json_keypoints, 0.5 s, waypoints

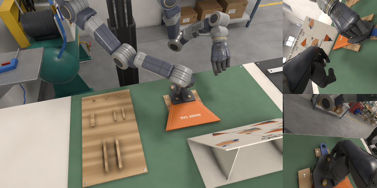R 397 205 21, 0 0 -100, -76 66 0, 11, tips 18 29 107, 18 66 108, 6 44 74, -10 41 66, -22 39 60. L 400 375 95, 34 18 -92, -83 52 -20, 9, tips 18 -30 106, 18 -64 108, 6 -43 74, -10 -40 66, -21 -39 60. Base. Camera 909 -79 699, -61 11 -78, 22 98 -3
{"right": {"points": [397.1, 205.5, 141.1, 408.7, 195.3, 21.1, 385.4, 215.5, 21.1], "thumb": [17.6, 28.9, 106.5], "index": [17.6, 65.6, 107.6], "middle": [6.0, 43.8, 74.3], "ring": [-9.9, 40.5, 66.4], "little": [-21.5, 39.4, 59.8]}, "left": {"points": [359.6, 354.1, 206.0, 388.5, 383.0, 92.3, 412.4, 367.9, 98.2], "thumb": [17.7, -29.7, 106.0], "index": [17.7, -64.1, 107.9], "middle": [6.2, -43.1, 73.9], "ring": [-9.7, -40.1, 66.2], "little": [-21.4, -39.1, 59.6]}, "base": [0.0, 0.0, 0.000]}

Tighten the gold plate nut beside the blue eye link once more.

{"right": {"points": [397.9, 204.2, 130.6, 401.7, 192.2, 10.6, 392.8, 215.3, 10.6], "thumb": [17.6, 32.7, 105.7], "index": [17.6, 61.8, 106.9], "middle": [6.0, 44.0, 74.6], "ring": [-9.9, 40.5, 65.4], "little": [-21.4, 39.5, 59.9]}, "left": {"points": [359.2, 353.7, 206.2, 387.9, 382.7, 92.4, 412.2, 367.4, 98.5], "thumb": [18.0, -29.9, 105.9], "index": [17.7, -63.7, 107.9], "middle": [6.2, -43.2, 73.4], "ring": [-9.7, -40.1, 66.4], "little": [-21.3, -39.1, 58.7]}, "base": [0.1, 0.0, 0.000]}
